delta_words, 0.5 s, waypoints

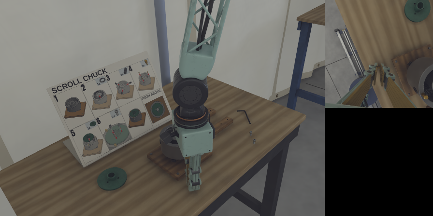R 36 700 628, 0 100 0, -20 0 98, 8. Camera 1597, -5 56 83, 100 8 0

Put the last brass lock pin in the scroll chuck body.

R left 1 up 22 away 2 close 8
